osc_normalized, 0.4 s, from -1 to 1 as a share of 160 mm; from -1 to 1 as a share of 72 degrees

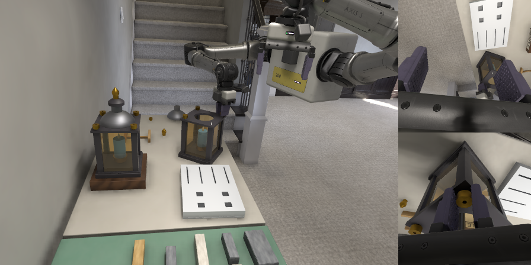R 383 -47 204, 0 0 -100, -16 99 1, 21. L 498 383 482, 0 0 -100, 77 -64 0, 94. Base. Camera 950 861 603, -41 -81 -43, -90 42 7

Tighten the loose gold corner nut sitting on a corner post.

[0.000, 0.000, 0.000, 0.000, 0.001, -0.694, 0.68, 0.000, 0.000, 0.000, 0.000, 0.000, 0.000, -1.00, 0.000, 0.000, 0.000]
